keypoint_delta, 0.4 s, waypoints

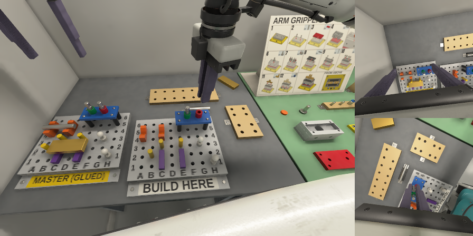R 78 259 293, 1 100 1, 33 1 -94, 14. L -332 165 365, 0 100 0, 100 0 7, 121. Base. Head -12 51. Camera 1254, 0 78 63, 100 0 0

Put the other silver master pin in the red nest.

R493519482502501486493500511 L500500500
